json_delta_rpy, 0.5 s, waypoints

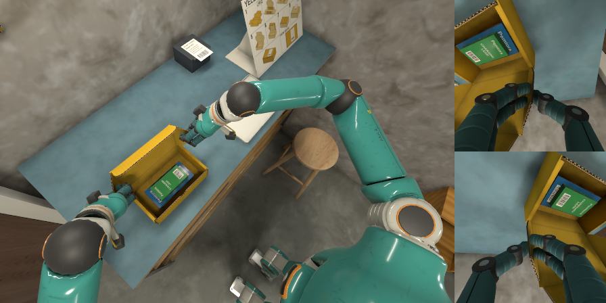R 621 -125 1005, 48 28 -83, -39 92 8, 0, tips 0 -7 143, 12 6 144, -12 10 146. L 635 120 1007, 46 -29 -84, 47 88 -5, 0, tips 0 7 143, 12 -6 144, -12 -10 145. Base. Camera 385 80 1552, 19 -39 -90, -78 -62 11

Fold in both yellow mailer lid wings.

{"right": {"position": {"x": -10.7, "y": 13.5, "z": -3.9}, "rotation": {"roll": 6.2, "pitch": -1.8, "yaw": -18.1}, "thumb": {"thumb_x": 0.0, "thumb_y": 17.1, "thumb_z": -9.8}, "index": {"index_x": 0.0, "index_y": -10.6, "index_z": -5.8}, "middle": {"middle_x": 0.0, "middle_y": -18.9, "middle_z": -9.9}}, "left": {"position": {"x": -11.8, "y": -12.7, "z": -2.6}, "rotation": {"roll": -7.1, "pitch": -2.3, "yaw": 17.8}, "thumb": {"thumb_x": 0.0, "thumb_y": -16.7, "thumb_z": -9.5}, "index": {"index_x": 0.0, "index_y": 11.7, "index_z": -5.7}, "middle": {"middle_x": 0.0, "middle_y": 17.8, "middle_z": -8.8}}, "base": {"forward": -0.2, "left": 0.1, "turn_left": 0.0}}
